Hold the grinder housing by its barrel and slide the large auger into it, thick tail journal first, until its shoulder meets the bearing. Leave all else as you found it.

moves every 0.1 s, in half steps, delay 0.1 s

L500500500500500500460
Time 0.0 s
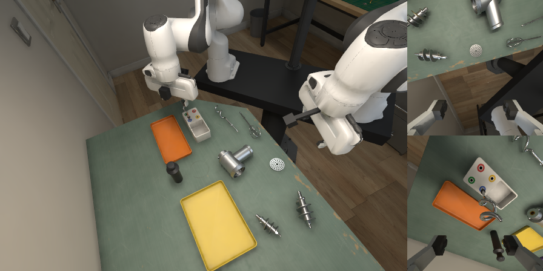C553 R454637393496600491590499457080e489531497 L561623339489599507481491598080e676544375

R511494487494510499500 L499506488500492502460
R529484469481526496500 L499516472500482504460
R542480456473538495500 L500524458500472504500
R547480449473544493500 L499528450501466506460
R549482447475546486500 L496532444503464506468
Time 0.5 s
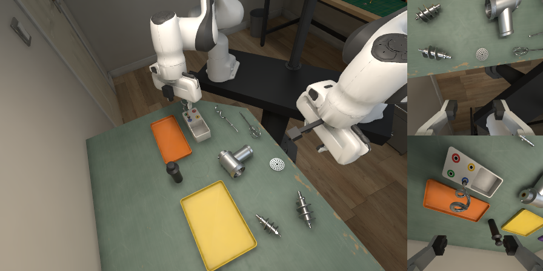C553 R461633385496597477578489438080e490531498 L560627332486599506465490593039e674543375

R549484447474546484500 L498534444502462504500
R547490447478546482500 L499532446502462504500
R549494447482546478500 L499532448504462504500
R549500447484546476500 L499536446506462501500
R547506451487544475500 L497536450508462501500
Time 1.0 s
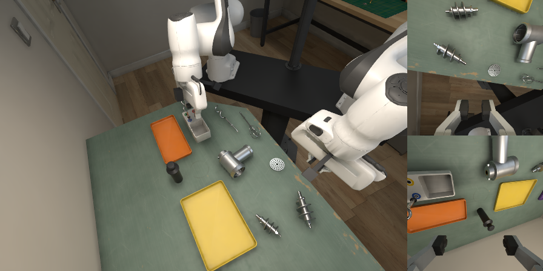C553 R475630370498591459538463415080e493531492 L560636317481598504434484574018e665543373

R549512451491544473500 L499536450508464499500
R549516451495544470500 L499536452510464497500
R547520451499544468500 L497536454512464497500
R548526453501544468500 L500536456514466497500
R546532455505542469500 L500536458516468494500
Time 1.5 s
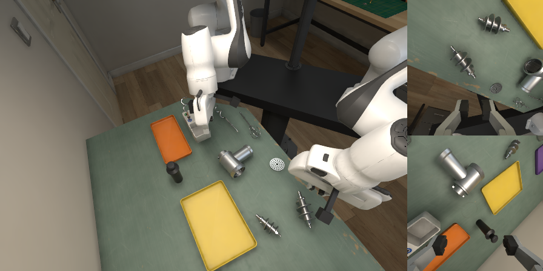C553 R488634357505589454485455412080e496534479 L560646304481598509413479544018e659548364

R542538456507542469500 L498536460517468492500
R544542457509540467500 L498536462519468490500
R544546459513540467500 L500536462521470490500
R538550460515540468500 L499534466521474490500e473540467
R540556460517538468500 L499532468521476488500
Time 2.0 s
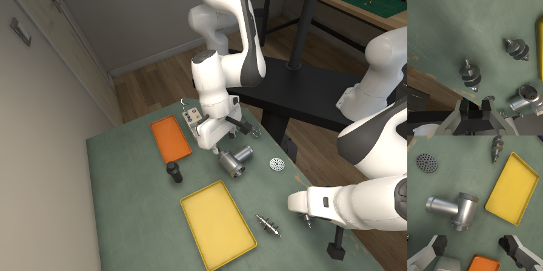C553 R500646345515590460438477425080e501541463 L560656292485596523402482511018e654559352

R535550468515530472500 L498524476517480488500
R522538478512522481500 L500518482511486493500
R513522489507514487500 L499510492506492495500
R507512493503506494500 L500504496504496498500
R502504496502502498500 L500502496
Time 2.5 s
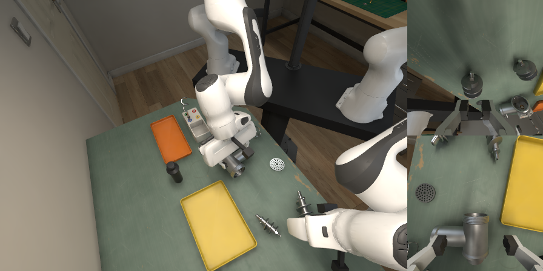C553 R508657338525591466420500440080e503549452 L560661287488594533401489495018e648568346

hold
R500500500
hold
hold
R500512498 L500516500
R503532492 L500538500
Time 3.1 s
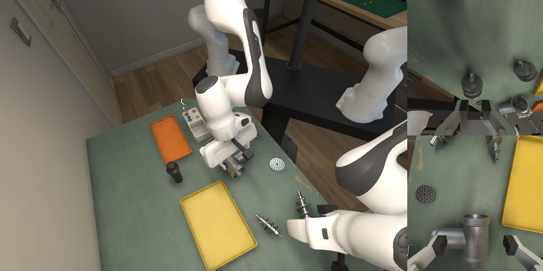C553 R508657337525591466420500441080e503550451 L560662287488594533401489495018e648569345

R505544489500502500500 L498554500
R503540494 L498552500502498500500e491524487
R502534498498500500500e506518483 L498546502
R500536500 L500540502
R502534500 L501530508
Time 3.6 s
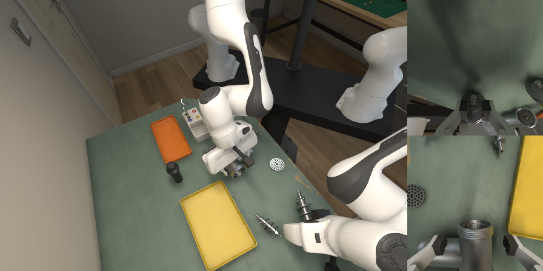C553 R509667336525591466419500441080e504555445 L559674287488593534401490494018e646575342

R500530500500500500460 L499514514498500500482
R498520500500500500460 L499504514
R500510502500500500460 L501500508
L500500504
R502498500500500500460
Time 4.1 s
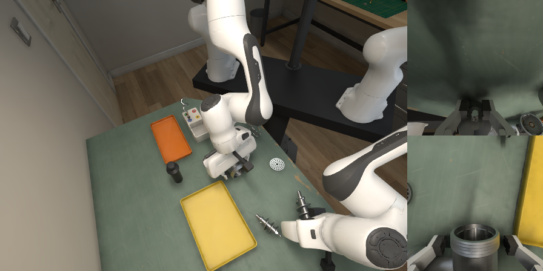C553 R509674336525591466419500441068e503558442 L559678290488593533401489494009e647575341

R500498500500500500460
R500498500500500500490
R500498500500500500490
R500498500500500500490
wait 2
R498496500496500496500 L492478503496496504500
R498494502493500495500 L481458508493488509500
R496494504491500493500 L460458520487482513500e506462521
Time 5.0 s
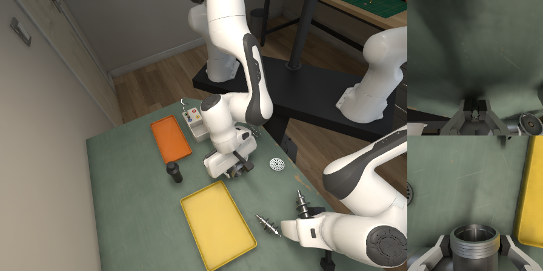C553 R509673336526589464419500441063e501558442 L558676290485594531401487491009e649572343

R498494502491500493500 L443472534486478517500e498466520
R496494502491500493500 L434480541484478520500e492472519
R498492504491500493500 L433482539482476522500e484476518
R498494504491500493500 L432484541484476522500e472478519
R498494502493500493500 L434484543484476520500
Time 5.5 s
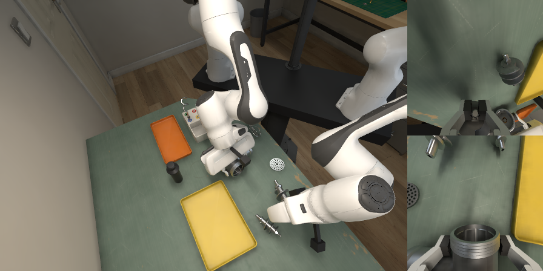C553 R508671337531585456419499441063e497557443 L543669299466593513408470475009e646565348

R498494502493500493500 L434484541482476520500
R498494502493500495500 L437486538482478520500
L449490533485480516500e442488528
R500500502500500498500 L465494528487484513500e452494523
L481496516493492509500e475500511
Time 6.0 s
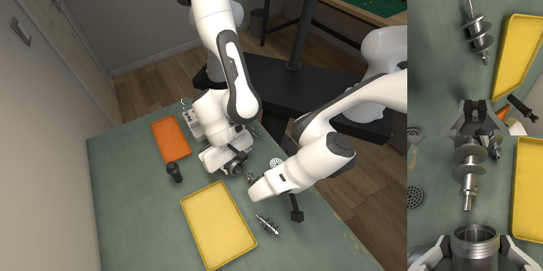C553 R508670337535580451419499441063e492557443 L526666309450586488423450462009e632560355

R500500500
hold
hold
L488502517502500502500e499510492
R500500500 L479508530502498504500e497518486
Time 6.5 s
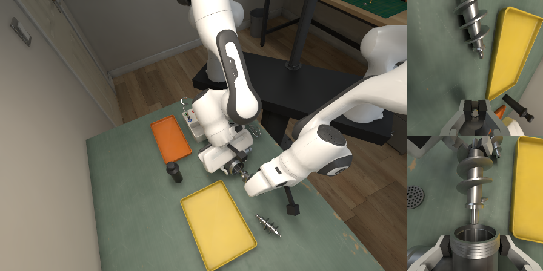C553 R508670337535580451419500441063e492556443 L524666312447583484426446461009e629560357

L475510535502498502500e496520484
L479508532e502520482
L482506526e504516483
L486504521e503514488
L486502521e501512490
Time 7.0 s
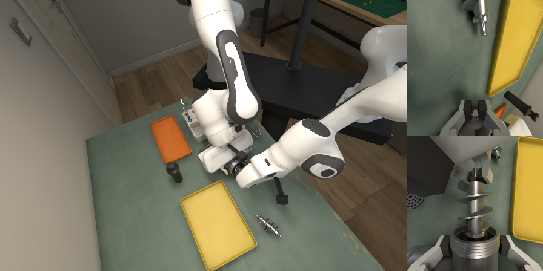C553 R508670337535580451419500441063e492557443 L518668320447583483427445460009e627563354

L486504523e499512492
L484504522e497512492
L484504524e497512492
L484506524e497512492
L486504521e497512492
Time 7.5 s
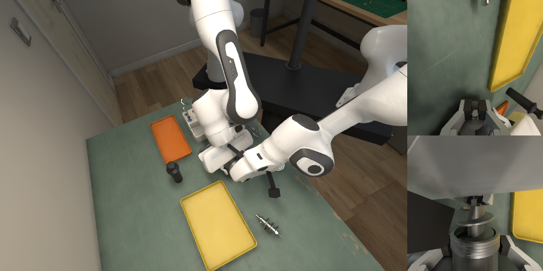C553 R508670337535580451419500441063e492556443 L514670326447583484427445460009e626566353

L486502521e497510494
L490502517502500502500e498508496
L493500511e500506496
hold
hold
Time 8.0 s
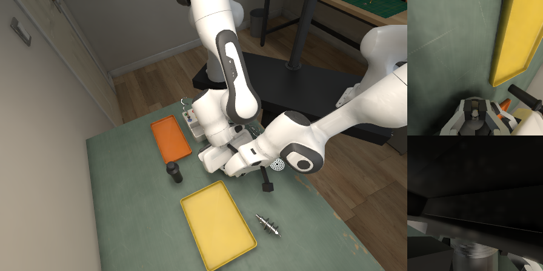C553 R508670337535580451419500441063e492557443 L510671330447583484427445459009e625568351

L500500500500500500510
L500500502500500500508
hold
hold
hold
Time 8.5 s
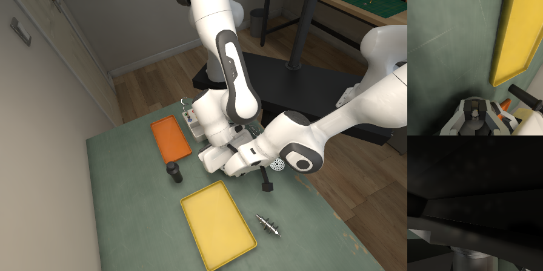C553 R508670337535580451419500441063e492557443 L510671330447583484427445459009e625568351

hold
hold
hold
L502500498
L509494491e517502490
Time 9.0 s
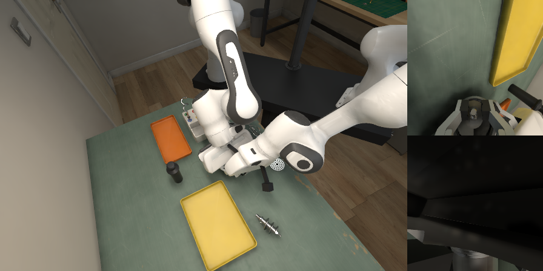C553 R508670337535580451419500441063e492557443 L510671330447583484427445459017e625568351

L519488484e533502485
L522486482e535500487
R500498500 L517488486e527500489
L509492493
R500498500
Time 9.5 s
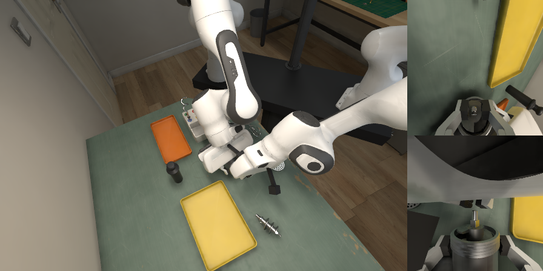C553 R508670337535580451419500441063e492557443 L515668327447583484427445459017e632568349

hold
L500500500500500500483
hold
hold
hold
hold
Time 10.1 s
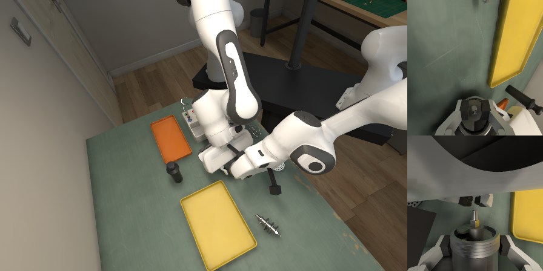C553 R508670337535580451419500441063e492557443 L515667327447583484427445459015e633568349

hold
L498500500
L494502505
L491504511e501510494
L491504515e503512492
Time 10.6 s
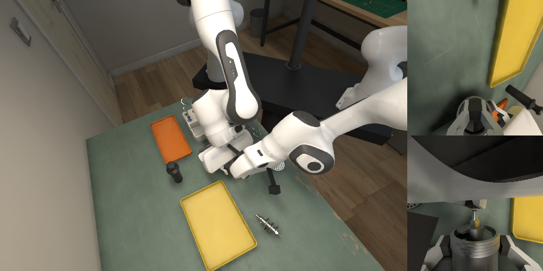C553 R508670337535580451419500441063e492557443 L514668327447583484427445459000e632568349

L491504515e501510492
L489504515e499512492
L491504513e501512492
L493500511
hold
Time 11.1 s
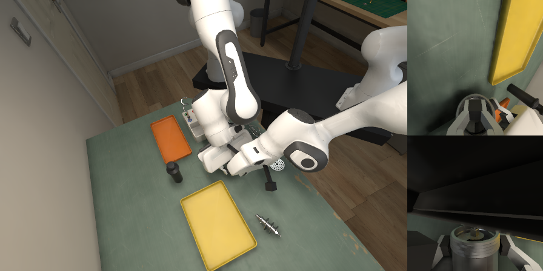C553 R507670338535580451419500441063e492557443 L512669330447583483427445459000e633571346

hold
hold
L511490489e525508487
L527478471500502500540e547504485
R506504495506500503500 L549464463498498500540e552478501
R502508498513500509500 L552450481496498502540e550454519
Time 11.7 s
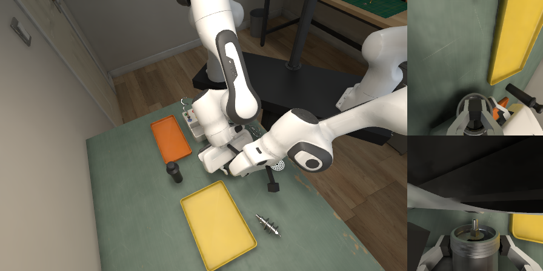C553 R508670337535580451419500441063e492557443 L515666327447583483427445460000e638572345

R504510498513500511500 L557444490496498502540e547444531
R502510496513500511500 L558448492496498500540
R502510496513500511500 L548458495496498498540
R502508496513500511518 L534472497498498498527
L516486498
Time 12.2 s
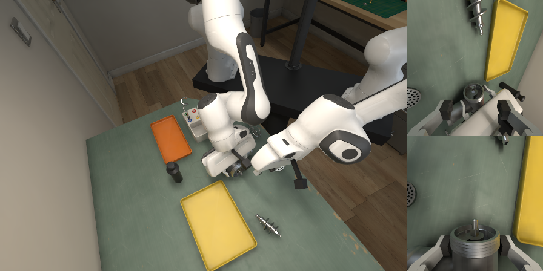C553 R509673336527589463419500441063e501558442 L530652324447582479428443460073e651558353

L506496499
hold
hold
hold
R500498502 L500500500
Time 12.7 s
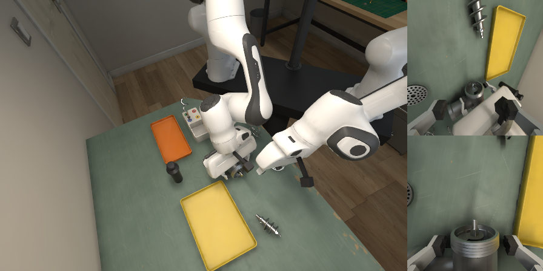C553 R509673336525590466419500441080e502558442 L532651324447582479428443460079e653557354

R502474502
R500448502
R497436510496502502500
R492440523492504505500
R486446544487506507500
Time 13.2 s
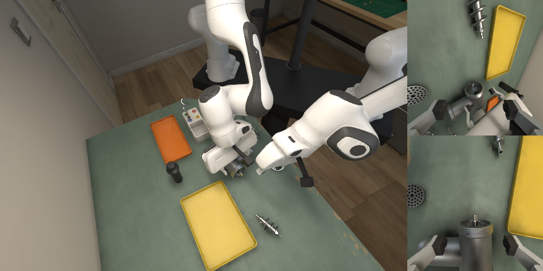C553 R508664337524590464419499442080e503553447 L532651324447582479428443460079e653557354

R480454558483508510500
R483468556483508508500
R490478539488506505500
R494492519496504504500
L500500500
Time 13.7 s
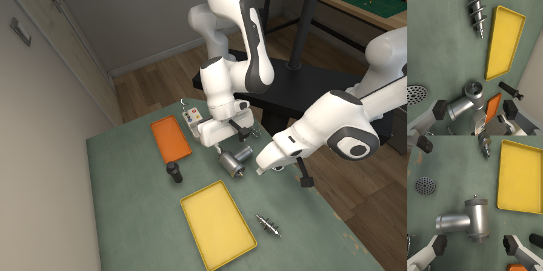C553 R505652350516585450416485448080e501542461 L532651324447582479428443460079e653557354

R498504500
hold
hold
hold
hold
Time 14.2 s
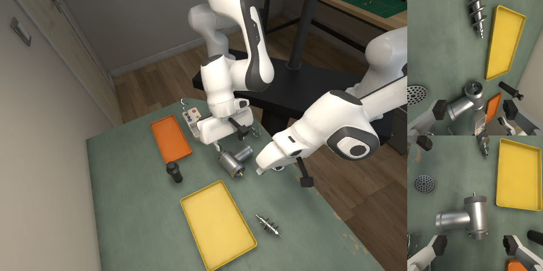C553 R504652350515585450416484449080e502542461 L532651324447582479428443460079e653557354

hold
hold
hold
hold
hold
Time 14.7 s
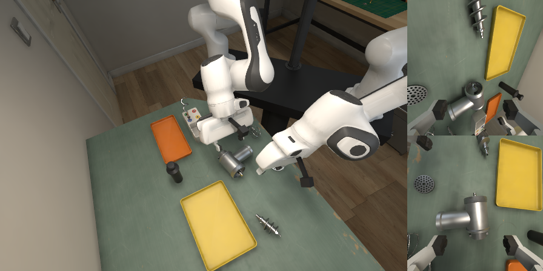C553 R504652350515585450416484449080e502542461 L532651324447582479428443460079e653557354

done
